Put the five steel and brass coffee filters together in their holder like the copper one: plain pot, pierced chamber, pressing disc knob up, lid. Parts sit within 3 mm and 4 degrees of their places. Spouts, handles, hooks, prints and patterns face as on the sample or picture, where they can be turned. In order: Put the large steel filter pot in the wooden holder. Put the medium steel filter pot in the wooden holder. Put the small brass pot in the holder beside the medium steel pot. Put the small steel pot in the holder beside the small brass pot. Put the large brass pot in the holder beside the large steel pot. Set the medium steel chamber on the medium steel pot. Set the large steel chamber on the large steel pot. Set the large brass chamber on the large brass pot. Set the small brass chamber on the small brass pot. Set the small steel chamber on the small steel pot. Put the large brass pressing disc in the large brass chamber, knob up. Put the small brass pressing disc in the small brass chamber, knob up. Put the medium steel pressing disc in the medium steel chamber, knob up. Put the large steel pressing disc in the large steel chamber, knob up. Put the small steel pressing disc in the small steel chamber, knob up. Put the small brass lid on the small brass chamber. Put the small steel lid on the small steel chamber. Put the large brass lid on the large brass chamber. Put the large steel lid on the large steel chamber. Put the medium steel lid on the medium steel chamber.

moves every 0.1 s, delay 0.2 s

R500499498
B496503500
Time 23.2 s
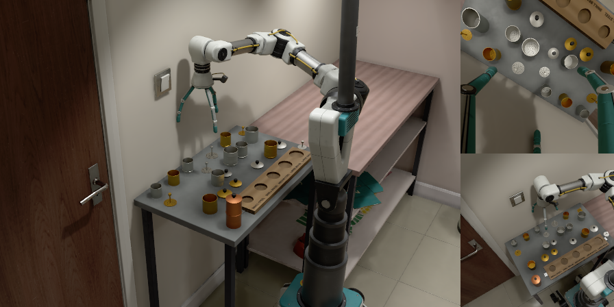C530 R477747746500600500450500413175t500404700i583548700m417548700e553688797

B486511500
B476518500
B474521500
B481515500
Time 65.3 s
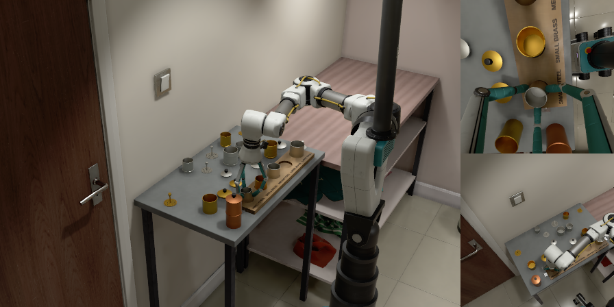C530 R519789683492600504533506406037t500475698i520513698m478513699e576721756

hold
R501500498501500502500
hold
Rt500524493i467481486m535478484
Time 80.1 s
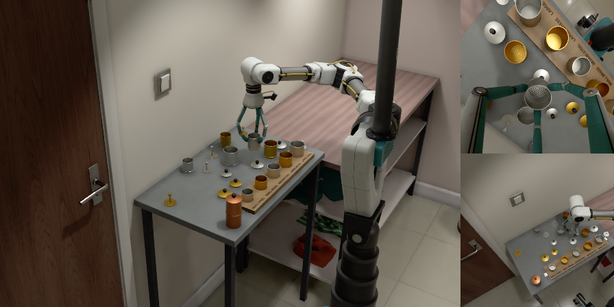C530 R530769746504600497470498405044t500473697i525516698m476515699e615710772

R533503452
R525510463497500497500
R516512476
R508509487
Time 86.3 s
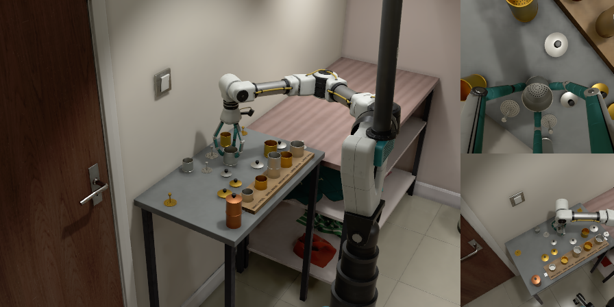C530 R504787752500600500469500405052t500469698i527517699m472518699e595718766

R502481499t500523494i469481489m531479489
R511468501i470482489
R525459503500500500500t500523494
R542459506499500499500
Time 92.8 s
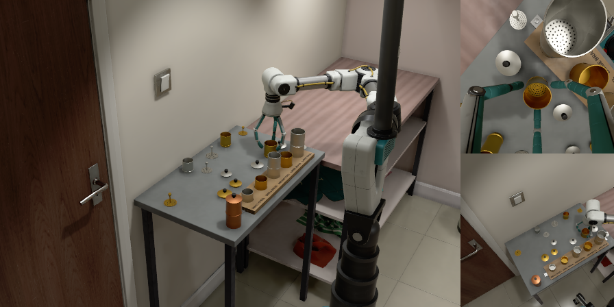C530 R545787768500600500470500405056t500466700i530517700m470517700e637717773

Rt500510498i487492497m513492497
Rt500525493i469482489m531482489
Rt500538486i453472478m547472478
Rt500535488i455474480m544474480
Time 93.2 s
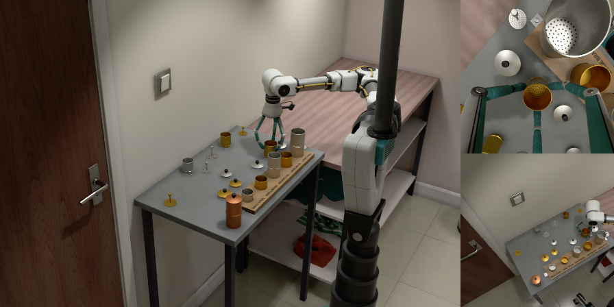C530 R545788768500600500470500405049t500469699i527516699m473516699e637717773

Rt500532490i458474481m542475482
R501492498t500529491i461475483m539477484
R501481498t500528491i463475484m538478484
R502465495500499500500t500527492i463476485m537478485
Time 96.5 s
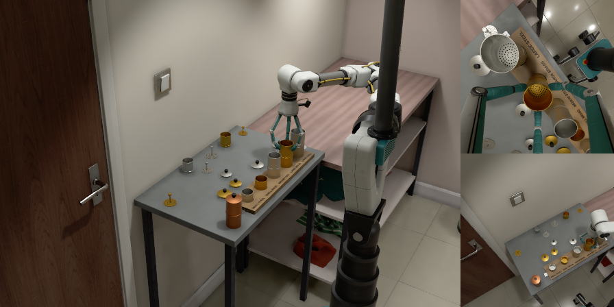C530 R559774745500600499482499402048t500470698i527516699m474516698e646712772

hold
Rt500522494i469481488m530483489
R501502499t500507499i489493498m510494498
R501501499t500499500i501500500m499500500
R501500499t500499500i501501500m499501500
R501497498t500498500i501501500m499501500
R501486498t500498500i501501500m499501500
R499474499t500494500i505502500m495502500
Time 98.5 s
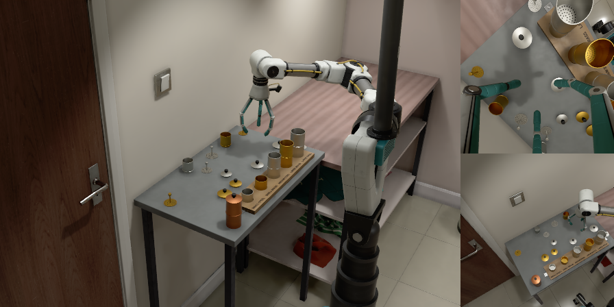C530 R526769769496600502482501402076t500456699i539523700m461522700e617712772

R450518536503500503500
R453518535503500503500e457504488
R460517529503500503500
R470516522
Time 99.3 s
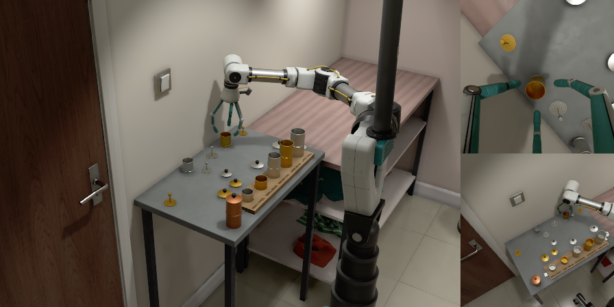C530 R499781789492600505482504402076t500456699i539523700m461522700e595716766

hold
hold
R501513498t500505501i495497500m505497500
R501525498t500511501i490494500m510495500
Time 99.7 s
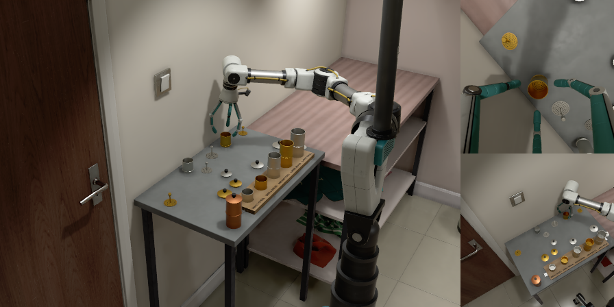C530 R499781789491599506482504402076t500456699i539523700m461522700e595716766

R501528499t500512500i489493499m511494500
R500520499t500512500i489493500m511494500
Rt500506500i495497500m505497500
Rt500505500i496498500m505497500
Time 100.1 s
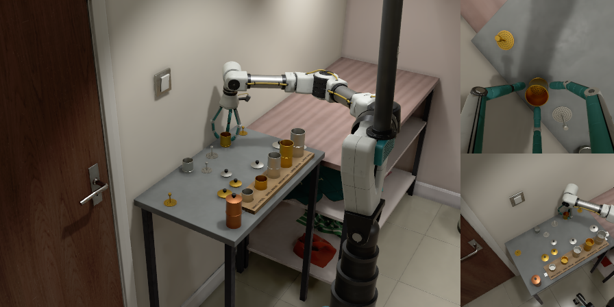C530 R499789790491599506482504402050t500469700i527516699m472516700e595720766

Rt500506498i493496498m507496498
Rt500515496i481489494m519489494
Rt500523492i471483489m529483489
Rt500520494i473484490m527485490
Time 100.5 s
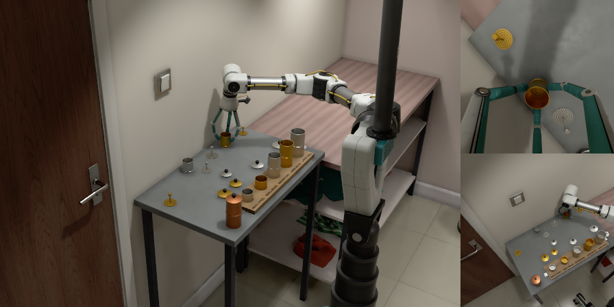C530 R498790789491599506482504402042t500474699i524514699m476514699e595720766

Rt500518495i474485491m526485491
hold
R503497493
R507494482
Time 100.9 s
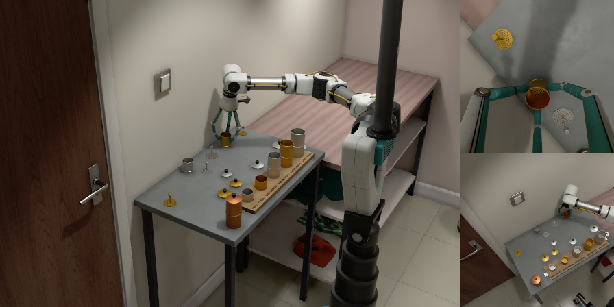C530 R499790789491599506482504402041t500475698i524514699m476514699e595720766

R513490467499500499500t500517495m525485491
R519485452499500498500i474486491
R522482442498500498500
R524481436498500497500e518493506
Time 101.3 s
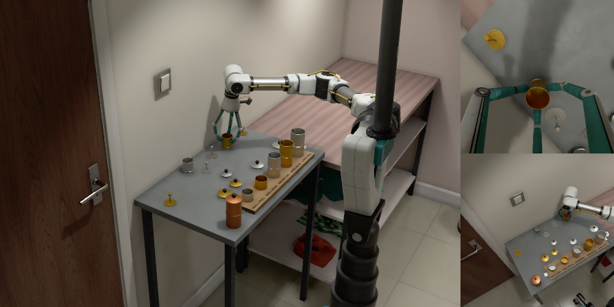C530 R502787781492600505482504402041t500475698i524514699m476514699e600720767

R525480434497500497500i474485490m527485490
R526480433497500497500
R526481433497500496500
R526481433
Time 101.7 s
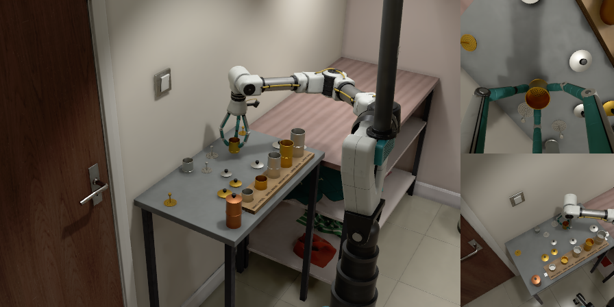C530 R510781760495600503482502402041t500475698i524514699m476514699e605718769

R525481433498500497500t500518495i472484490m528485490
R526482433497500497500
R526482433497500496500
R526483433497500496500e489492497
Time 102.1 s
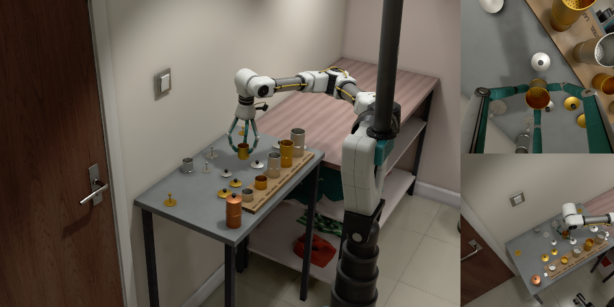C530 R519776738497600501482501402041t500475698i524514699m476514699e605716769

R525485433i473486490m527485490e487492496
R525488433498500497500e484493495
R523495441498500497500e485498495
R517506455
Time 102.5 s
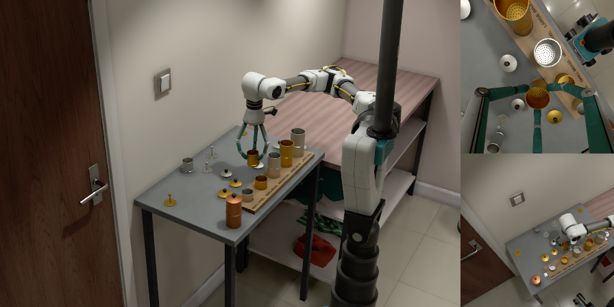C530 R527771716501600499482499402041t500475698i524514699m476514699e601714768

R511512472498500498500
R506510485
hold
hold
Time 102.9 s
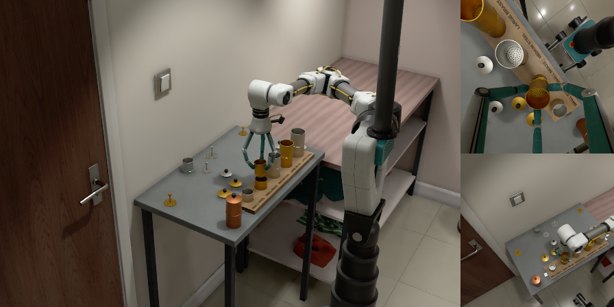C530 R532774705503600498482498402041t500475698i524514699m476514699e597715767

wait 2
R500499499
R500501499
R500504499t500517495m528486490
R501506499
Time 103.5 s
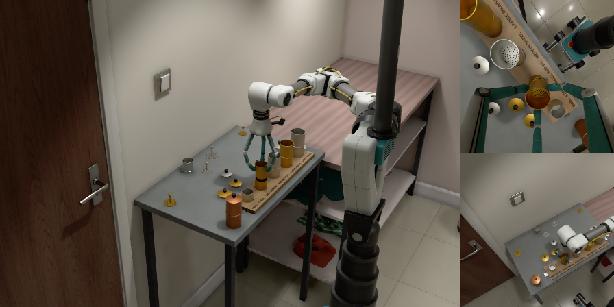C530 R532774704503600497482498402041t500475698i524514699m476514699e597716767

R501506499
R499505500
R498504500i472485490
R499503500501500502500
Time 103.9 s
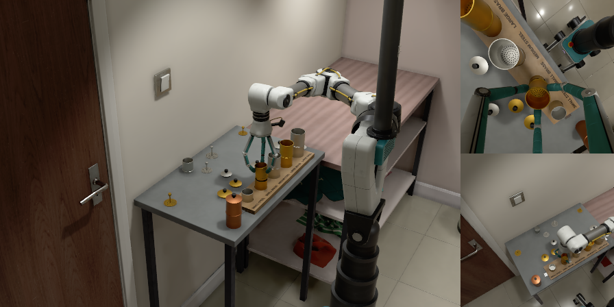C530 R532776704503600497482497402041t500475698i524514699m476515699e597717767

R502503497504500506500
R505503496505500508500
R505504496505500507500
R504506496504500506500
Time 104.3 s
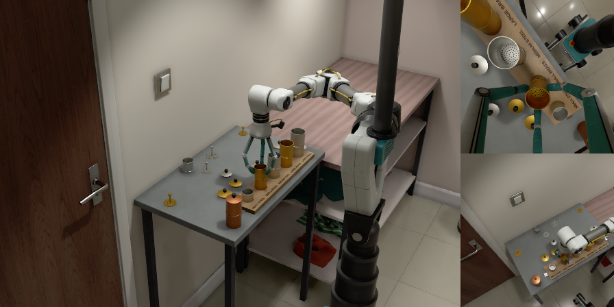C530 R532777705500600499482499402041t500475698i524514699m476515699e598718767

R503506497
hold
Rt500518495i470485489m530485489
hold
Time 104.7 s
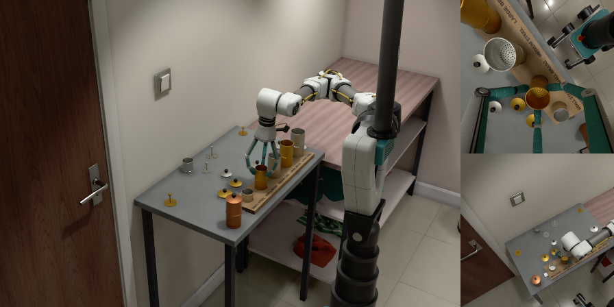C530 R533778704493600503482502402041t500475698i524514699m476515699e600719767

Rt500519495i469485489
Ri470485489
Rt500515496i476488492m524488492
R501502498t500506499i491495498m510495498
R501501498t500499500i501500500m499500500
R501500498t500499500m499500500
R501497498t500498500i501501500m499501500
R501486498t500498500i501501500m499501500
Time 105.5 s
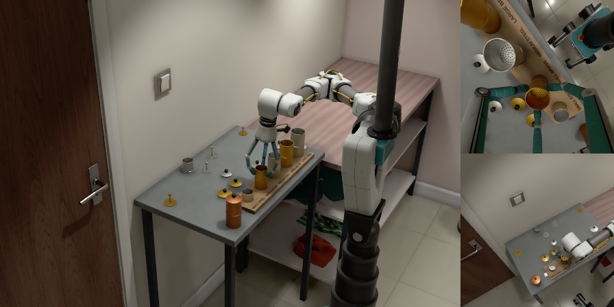C530 R533779704493600503482502402044t500474699i525515699m474515699e600719767

R500473498t500494500i504503500m497503500
R496459501t500489500i509505500m491505500
R489451504501500501500t500487501i510506500m490505500
R473463511i508504500
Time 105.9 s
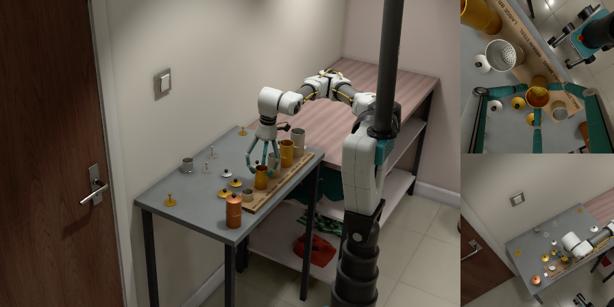C530 R533774704493600503482502402052t500469699i528517699m472517699e599715767

R455482519501500501500e483491494
R442501525502500501500t500498500e479501492
R437510529502500502500e477505490
R436513529502500503500e475508488
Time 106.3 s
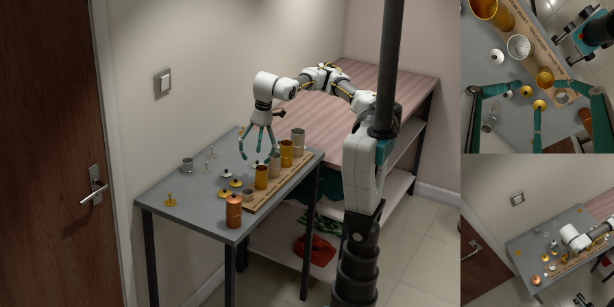C530 R523764708492600504482502402072t500458700i537522699m463521699e593711765

R437515529502500503500e476508488
R437516529502500503500
R437517529503500503500
R437517529503500503500
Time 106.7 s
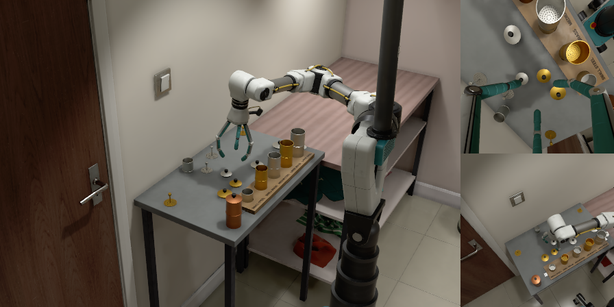C530 R502768718491599505482503402073t500457699i537522699m463521699e584713761

R437517529503500503500
R437517529503500503500
R439517527502500504500
R449518523502500503500e469504474
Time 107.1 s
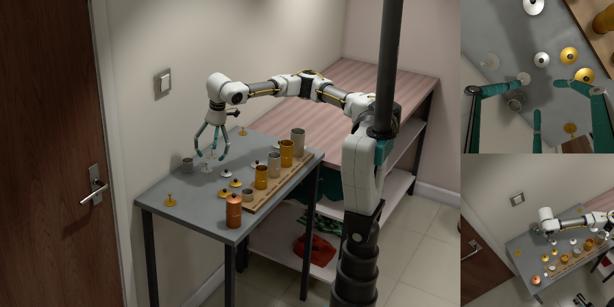C530 R481774728489599507482505402073t500457699i537522699m463521699e573715753

R460517518502500503500
R476513511
R488506505
hold
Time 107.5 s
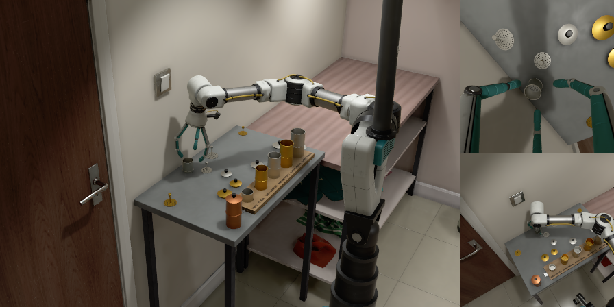C530 R464780736487599509482506402073t500457699i537522699m463521699e564716745

hold
hold
R501515498t500502500i498499500m502499500
R501528499t500508500i494496500m506496500
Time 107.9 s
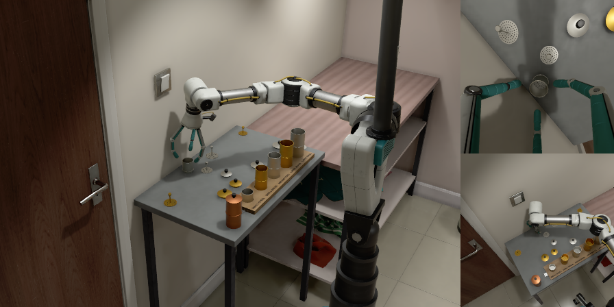C530 R462781737485598509482507402073t500457699i537522699m463521699e563717745

R501531499t500512500i490494500m510494500
R500521499t500512500i490494500m510494500
Rt500511500i490494500m510494500
Rt500505499i494496499m506496499
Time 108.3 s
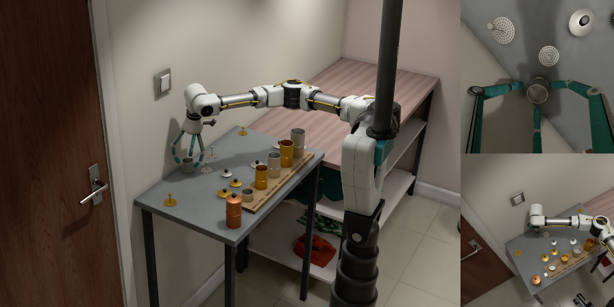C530 R462789737486599509482507402055t500467699i530517699m471517699e564721745

Rt500517495i479488493m521488493
Rt500531489i463479484m537479484
R500499499t500537486i455475478m545475478
Rt500535487m544474478
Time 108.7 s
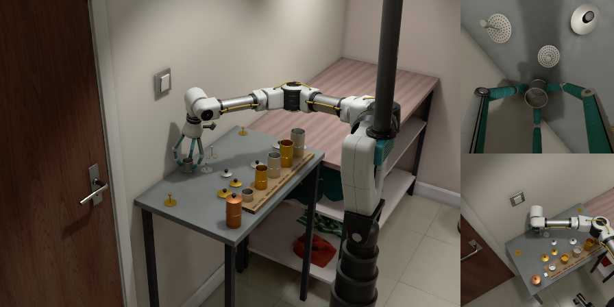C530 R462791737485598509482507402038t500475698i523513698m478513698e564722745

Rt500532488i457475479m543474479
Rt500530489i459476480m541475480
R505497494i459476481m540476481
R514494487500500499500
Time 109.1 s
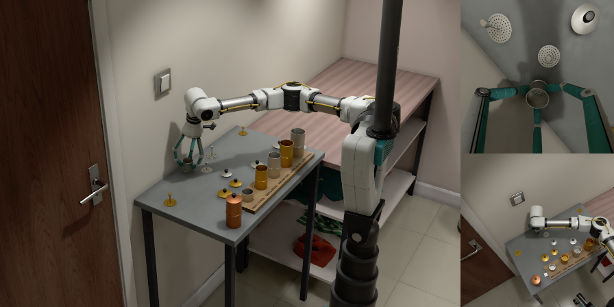C530 R462791737485598509482507402036t500477697i522513698m478513698e564722745

R525489476499500498500
R536484466498500497500t500529490i460477482m541477481e517495516
R543481458497500497500i460478482e518494517
R548480454497500496500e518493516
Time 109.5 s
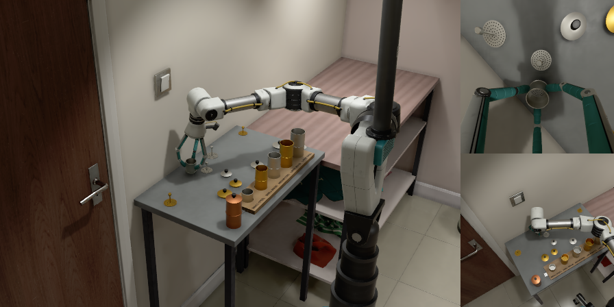C530 R468788731487599509482506402036t500477697i522513698m478513698e567721748

R550479453497500496500m540477481
R551479452496500495500t500528490
R550479452496500495500
R550479451496500495500
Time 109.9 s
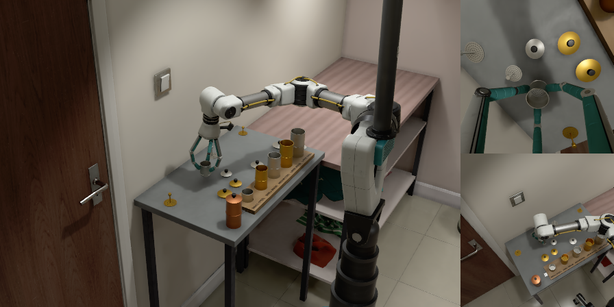C530 R484782716490599505482504402036t500477697i522513698m478513698e573719753

R550480451497500495500
R551481451497500495500e505493504
R551483452497500495500e503493503
R550486452496500495500e502494502
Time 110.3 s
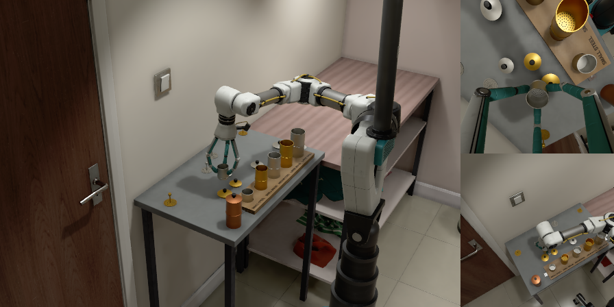C530 R501776700495600502482501402036t500477697i522513698m478513698e576718755

R544494458497500495500
R533506468497500496500i459479481m541477481
R521512479
hold
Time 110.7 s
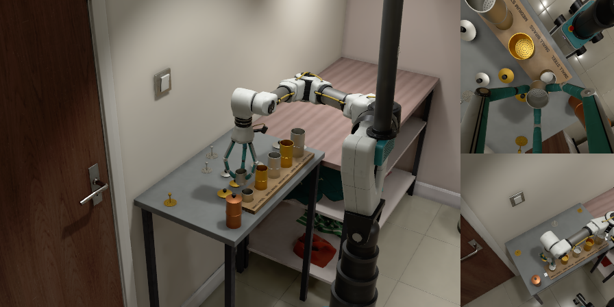C530 R516773686499600499482499402036t500477697i522513698m478513698e576717755

R504504495
hold
hold
hold
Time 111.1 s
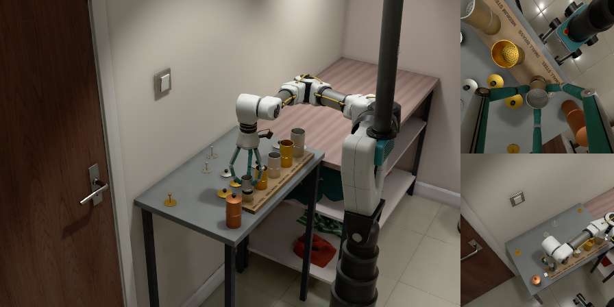C530 R519776684501600498482498402036t500477697i522513698m478513698e576719755

hold
R500501499
R500504499500500499500
R500506499
R500507498499500499500
R499506499
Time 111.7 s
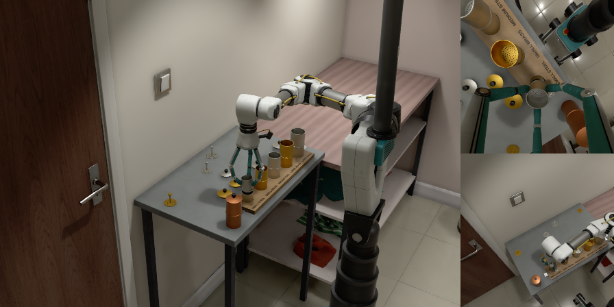C530 R519777684501600497482498402036t500477697i522513698m478513698e576719755

R498504500
R499503500502500502500
R503503497505500506500
R505504496506500508500t500528491i458479481m542478480
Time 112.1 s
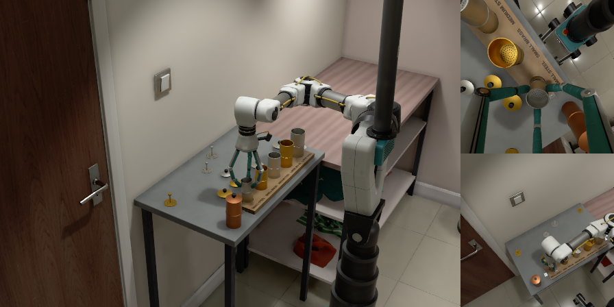C530 R519779684502600496482497402036t500477697i522513698m478513698e576720755

R505506496505500508500
R504507497504500506500
R503508497503500504500
hold
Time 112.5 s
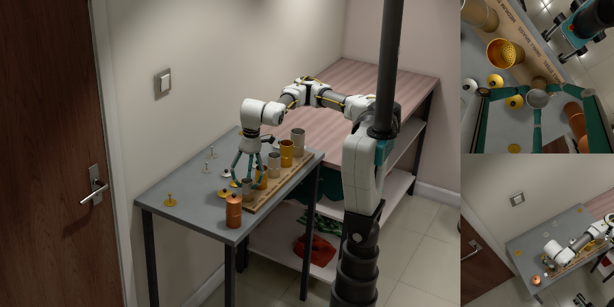C530 R519779684494600502482501402036t500477697i522513698m478513698e577721756

hold
R501504498
hold
hold
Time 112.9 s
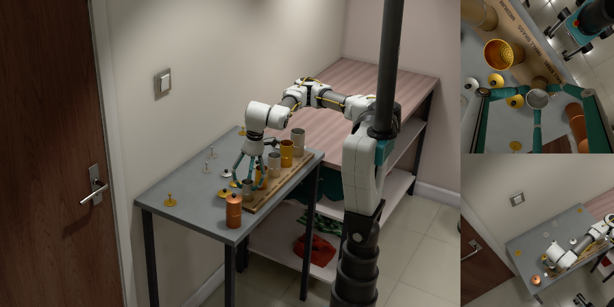C530 R519780684491599504482502402036t500477697i522513698m478513698e577721756

R501502498t500515496i476488492m525488492
R501501498t500501500i498499500m503499500
R501500498t500499500i501500500m499500500
R501497498t500499500i501501500m499501500
R501486498t500499500i501501500m499501500
R499473499t500498500i502501500m499501500
R487464499t500490500i507504500m493504500e493476498
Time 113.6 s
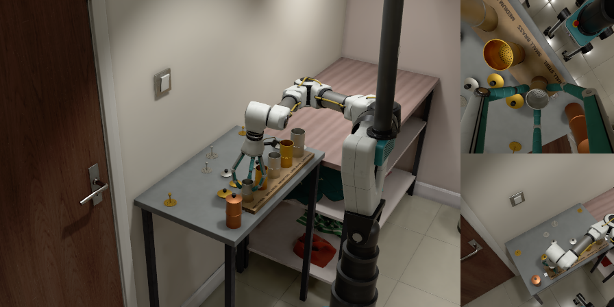C530 R520780683491600504482502402041t500475698i524515699m475514699e576721755

R472463498500500499500t500489501i508504500m492504500e486463493
R453476498499500498500i506503501e477468484
R439491497499500498500t500496502i503501501e471481477
R431505498499500498500t500498501m499501501e468496472
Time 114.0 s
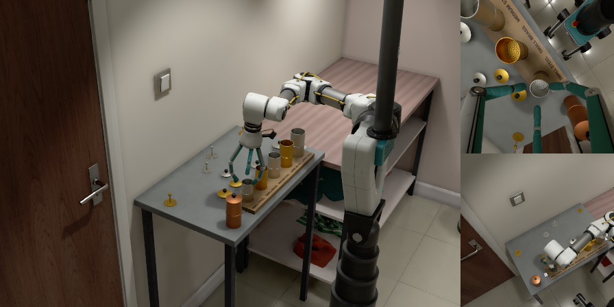C530 R514770684491600504482502402059t500465698i531518699m469518699e572711753

R428512499499500498500
R428515499499500498500
R429516498499500498500
R430518498
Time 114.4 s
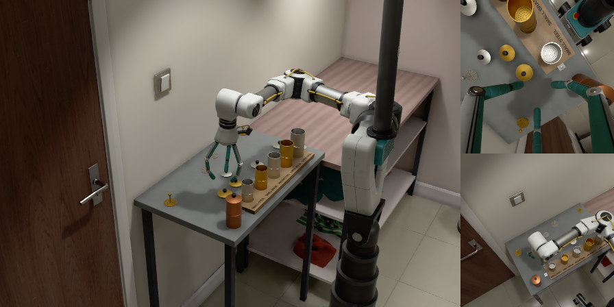C530 R492771683495600502482501402063t500462700i533519699m467519700e560710742

R430518499500500499500
R431519499500500499500
R433519498499500499500
R444519498
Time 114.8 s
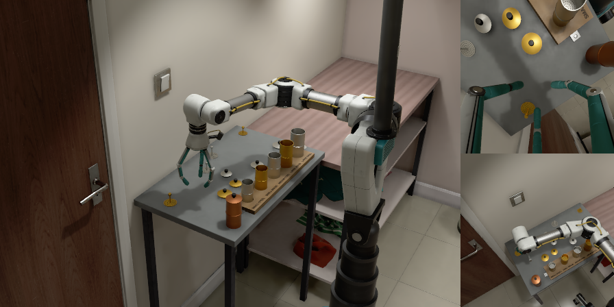C530 R469777683499600501482501402063t500462700i533519699m467519700e548712725

R457518499500500500500
R475513499
hold
hold
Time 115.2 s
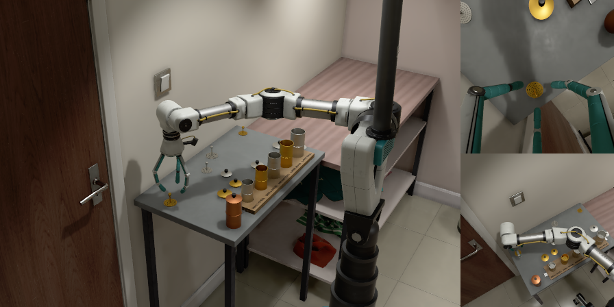C530 R451783682501600500482500402063t500462700i533519699m467519700e539714706

hold
hold
hold
hold
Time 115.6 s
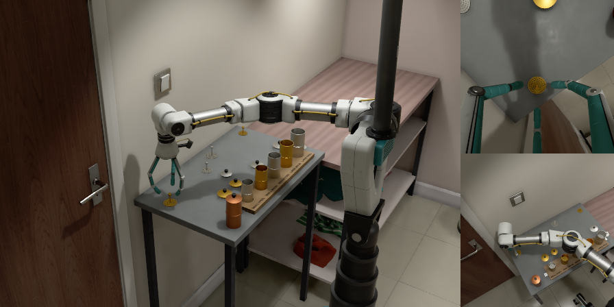C530 R449784682500600500482500402063t500462700i533519699m467519700e539714705

hold
hold
R502499499
hold
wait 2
